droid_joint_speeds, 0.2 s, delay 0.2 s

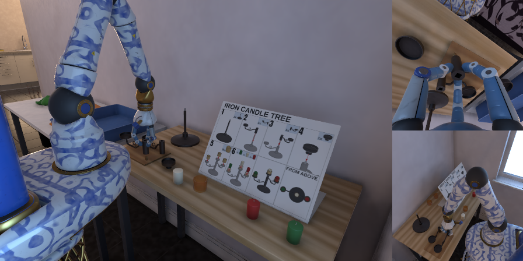R joints 1 21 0 138 17 21 -93, 370 16 91, 2 10 -99, 25 96 10, 18, tips 0 -18 145, 15 9 147, -14 9 147. Torso joints 583. Base. Camera -354 -584 511, 83 42 -37, 45 -89 1

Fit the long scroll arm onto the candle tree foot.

[-0.13, -0.02, -0.22, -0.71, -0.13, 0.71, 0.33, 0.85, 0.000, 0.000, 0.000, 0.000, 0.000, 0.000, 0.000, 0.000, 0.000, 0.001, 0.000, 0.000, 0.00]
